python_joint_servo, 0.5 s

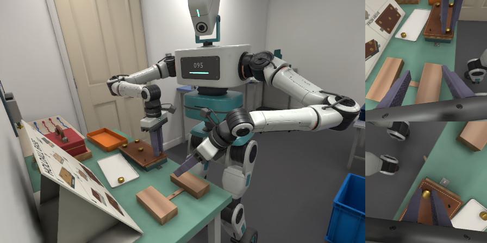R joints 77 29 -88 114 -103 91 -17, 367 -76 867, 0 0 -100, 97 22 0, 23. L joints 42 60 -52 112 -83 58 -44, 433 126 902, 12 -70 -71, -99 -17 0, 76. Torso joints 368. Base. Camera 874 517 1281, -71 -62 -34, -63 77 -7
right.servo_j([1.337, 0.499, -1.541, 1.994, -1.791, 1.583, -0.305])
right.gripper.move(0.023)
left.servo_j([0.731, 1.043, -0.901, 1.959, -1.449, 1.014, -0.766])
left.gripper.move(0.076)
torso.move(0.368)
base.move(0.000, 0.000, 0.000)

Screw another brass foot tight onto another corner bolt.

right.servo_j([1.265, 0.495, -1.464, 1.993, -1.835, 1.645, 0.878])
right.gripper.move(0.013)
left.servo_j([0.733, 1.043, -0.900, 1.960, -1.449, 1.016, -0.765])
torso.move(0.367)
